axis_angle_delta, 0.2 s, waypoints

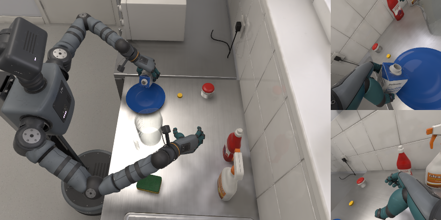R 606 -44 145, -3 82 -58, 100 4 0, 81, tips 15 -1 124, 21 95 126, 4 95 126, -12 95 122, -27 96 106. L 415 287 76, 2 12 -99, -99 17 0, 48, tips 15 -14 124, 25 -77 126, 7 -77 125, -10 -43 56, -22 -42 51. Camera 545 -541 1059, -3 54 -84, 100 5 -1

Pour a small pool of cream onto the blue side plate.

right position: 0.0 0.0 0.0; rotation: 1.00 0.04 -0.05 0.1; gripper: 8.1; thumb: 0.0 0.0 0.0; middle: 0.0 0.0 0.0; ring: 0.0 0.0 0.0; little: 0.0 0.0 0.0
left position: 0.0 0.1 -0.2; rotation: 0.97 -0.26 0.00 3.1; gripper: 3.4; thumb: 0.4 -4.3 -1.4; index: -0.3 2.3 -0.5; middle: -0.2 2.4 -0.8; ring: 0.0 0.0 0.0; little: 0.0 0.0 0.0
